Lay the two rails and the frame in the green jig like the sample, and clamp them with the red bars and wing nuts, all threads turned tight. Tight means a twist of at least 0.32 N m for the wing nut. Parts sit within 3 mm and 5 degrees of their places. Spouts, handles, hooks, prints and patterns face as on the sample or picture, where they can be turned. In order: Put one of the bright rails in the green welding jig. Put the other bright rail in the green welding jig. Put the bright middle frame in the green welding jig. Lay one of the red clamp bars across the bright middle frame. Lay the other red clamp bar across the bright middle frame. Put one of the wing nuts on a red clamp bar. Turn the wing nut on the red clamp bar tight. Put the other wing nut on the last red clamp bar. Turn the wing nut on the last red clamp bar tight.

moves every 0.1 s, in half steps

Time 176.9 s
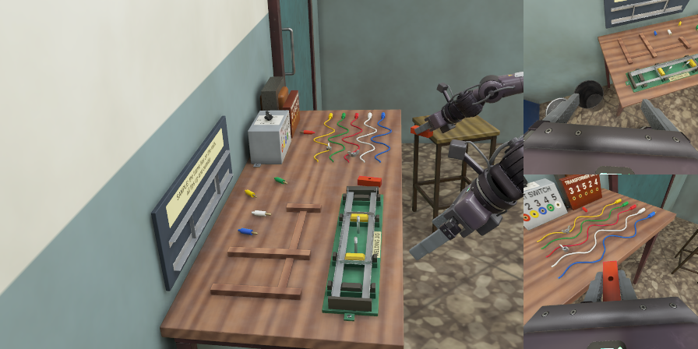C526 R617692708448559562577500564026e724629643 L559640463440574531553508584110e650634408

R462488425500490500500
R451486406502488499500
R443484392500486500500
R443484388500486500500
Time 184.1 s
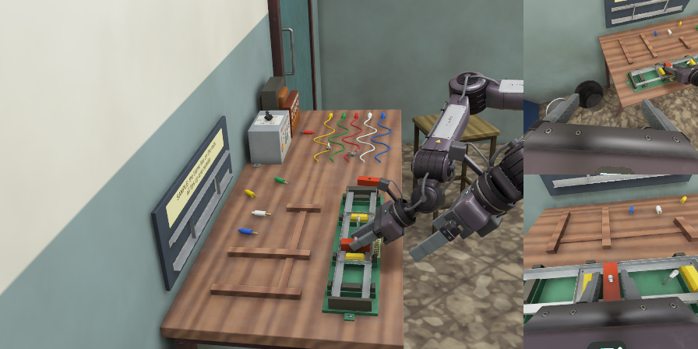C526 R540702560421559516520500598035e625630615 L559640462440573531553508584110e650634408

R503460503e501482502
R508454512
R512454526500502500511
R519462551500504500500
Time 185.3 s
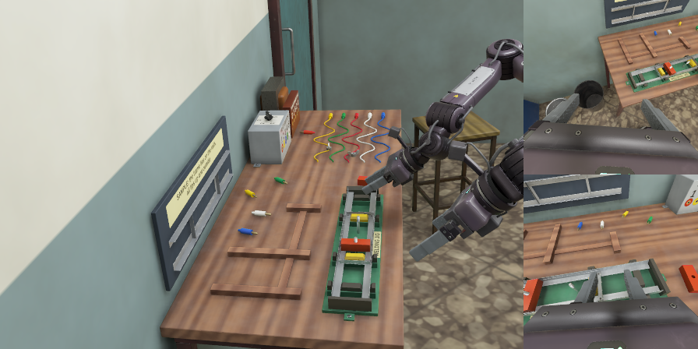C526 R557688609423559525531500595046e661618645 L559640462440573531553508584110e650634408

R541506620500508500500
R543510619500508500500
R543510619500508500500
R540512609500506500500
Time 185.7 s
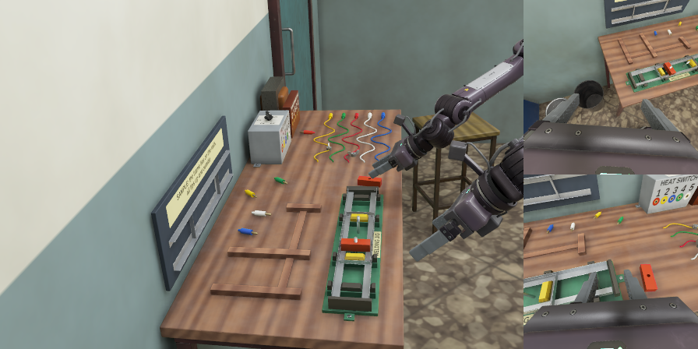C526 R566690636425559529536500593046e682620650 L559640462440573531553508584110e650634408

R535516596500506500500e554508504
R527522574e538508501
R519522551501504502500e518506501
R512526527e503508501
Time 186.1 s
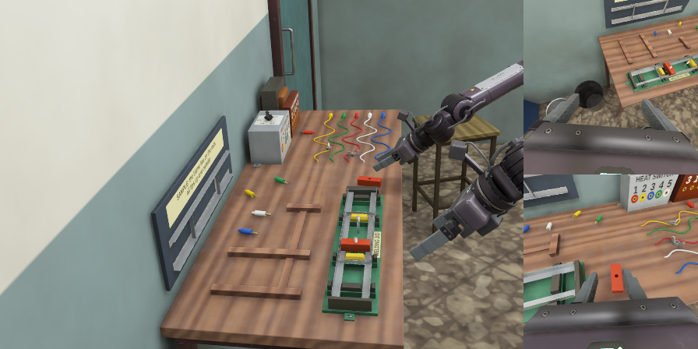C526 R572695653426559532539500592046e691622651 L559640462440573531553508584110e650634408

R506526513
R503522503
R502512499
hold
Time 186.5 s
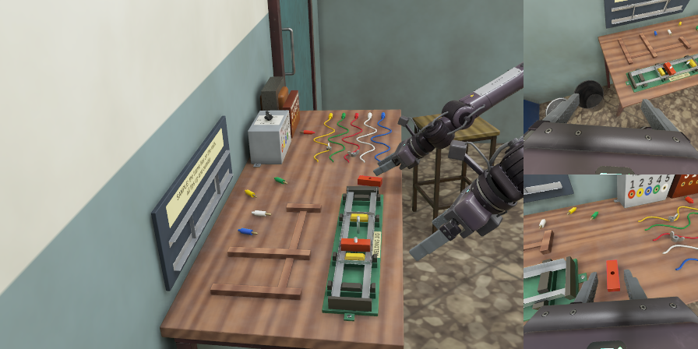C526 R573700655426559532540500592046e691624651 L559640462440573531553508584110e650634408

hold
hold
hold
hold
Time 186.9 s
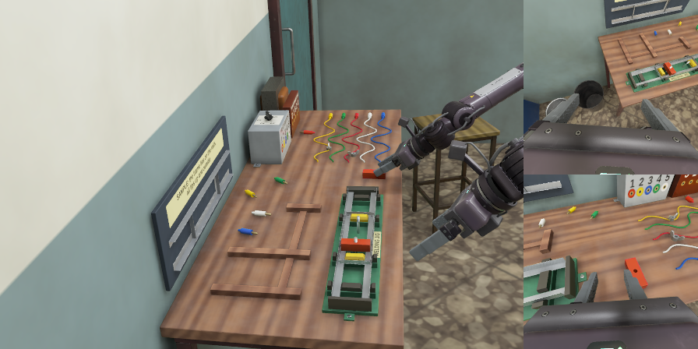C526 R573700655426559532540500592046e691624651 L559640462440573531553508584110e650634408

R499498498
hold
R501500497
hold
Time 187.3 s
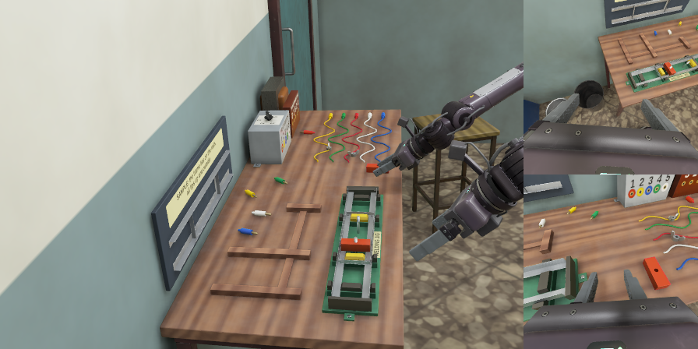C526 R572700654426559532540500592046e691624651 L559640462440573531553508584110e650634408

hold
R505498506500498500500
R509498516e513508501
R517498532500496500500e530516499
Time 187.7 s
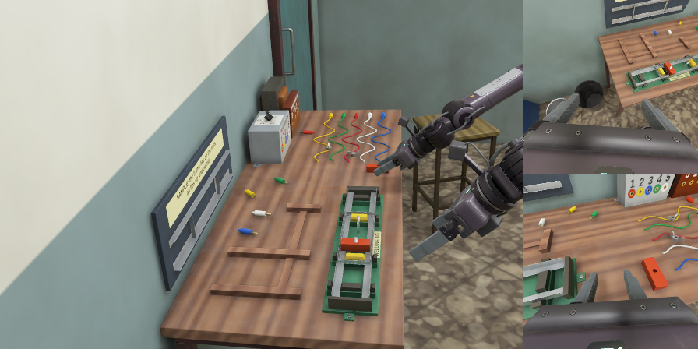C526 R573700656426559531539500592046e692624651 L559640462440573531553508584110e650634408

R525500546500492500500
R532498560500490500500
R534498566500490500500
R531498563501490502500
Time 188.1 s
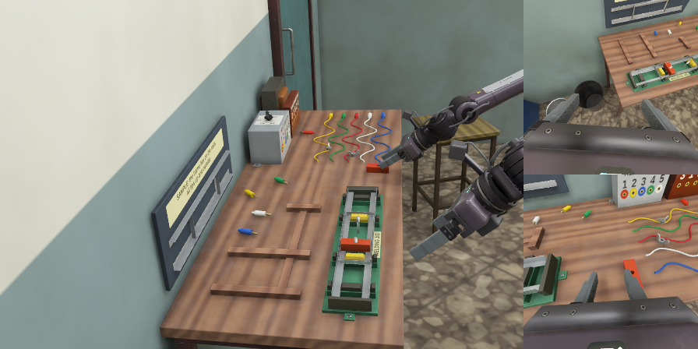C526 R579700668424559526533500595046e701626650 L559640462440573531553508584110e650634408

R526498552501492502500
R518500536500496500500
R511498519500498500500
R506498508500498500500
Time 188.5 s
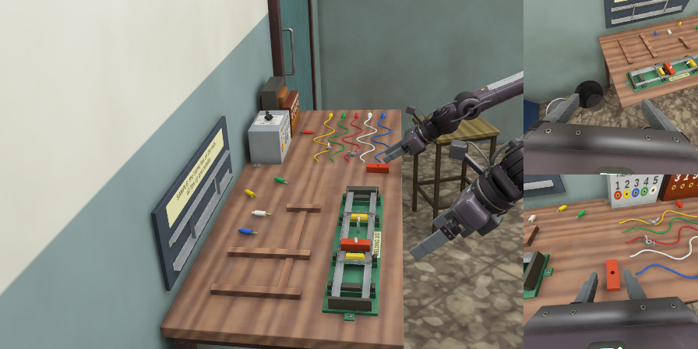C526 R583700677422559523528500596046e705627650 L559640462440573531553508584110e650634408

hold
hold
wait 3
R501500497
hold
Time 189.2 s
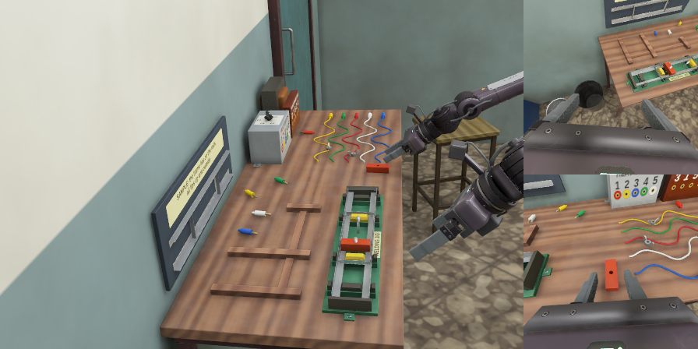C526 R583700677422559523528500596046e705627650 L559640462440573531553508584110e650634408

R501498497
hold
hold
R496502502
R490508502
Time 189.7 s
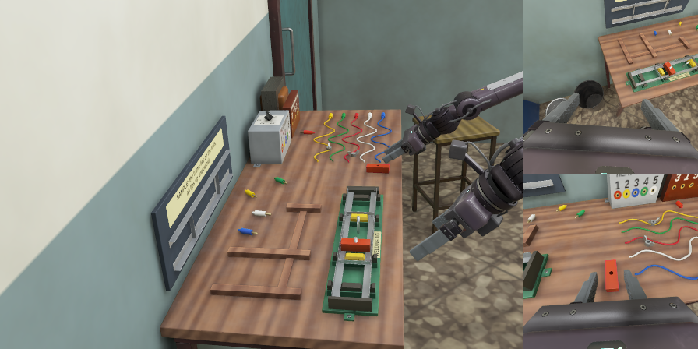C526 R582701678422559523528500596046e704627650 L559640462440573531553508584110e650634408

R484514503
R478516505
R478518505
R482518504
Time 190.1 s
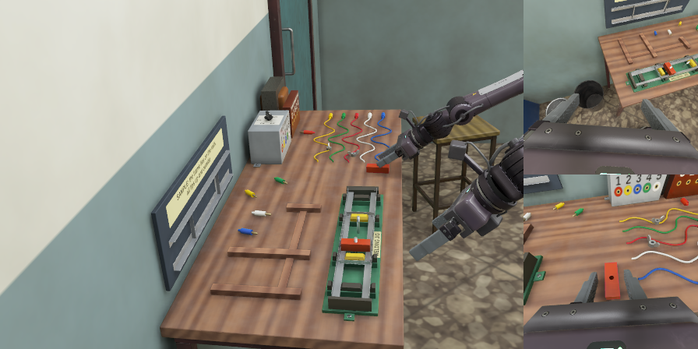C526 R577705679422559522528500596046e698628651 L559640462440573531553508584110e650634408

R488516503
R493516503e475502503
R495514502
R494512501502500499460
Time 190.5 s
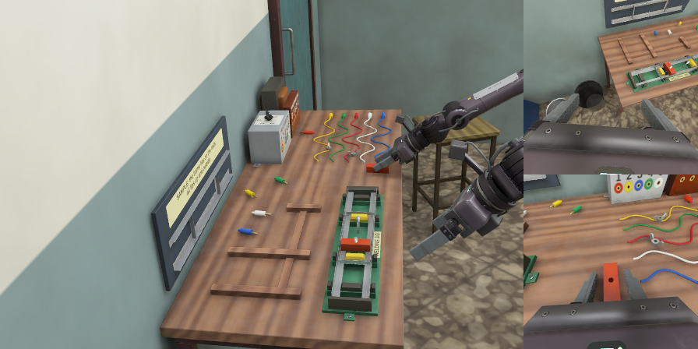C526 R575709680422559523528500596046e694629651 L559640462440573531553508584110e650634408

R497510499502502499460
R502504499501502502460
hold
R502500499500500500468
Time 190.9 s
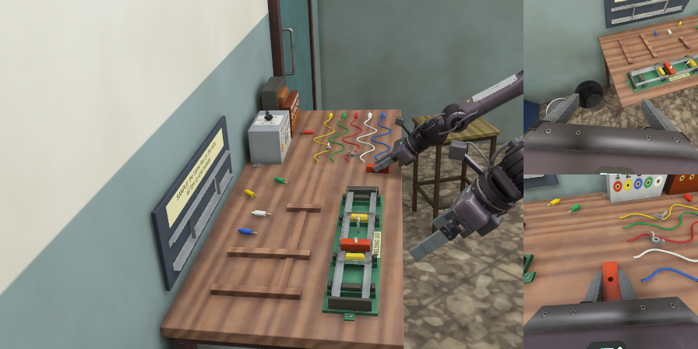C526 R575710680422558524529500596026e693629651 L559640462440573531553508584110e650634408

hold
hold
hold
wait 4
R502492499
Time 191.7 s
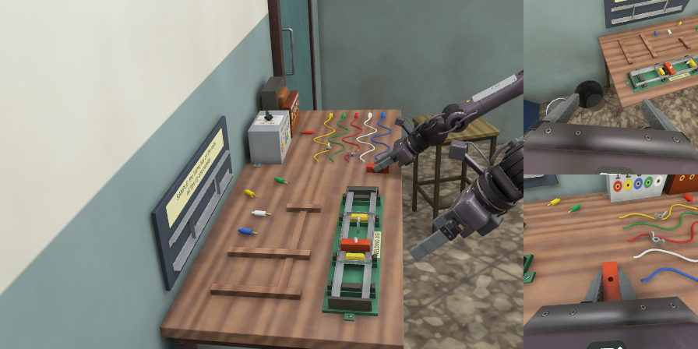C526 R575710680422559524529500596026e693629651 L559640462440573531553508584110e650634408

R502484499
R500468500
R501456497
R501444493
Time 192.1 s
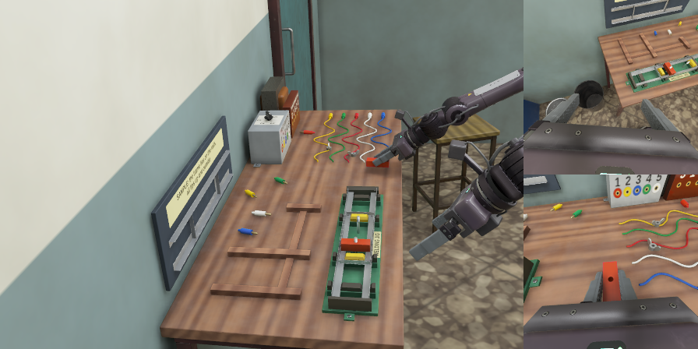C526 R575704679423559524529500596026e695628651 L559640462440573531553508584110e650634408

R499442487500498500500
R492446473
R486454454
R478462433e489486500
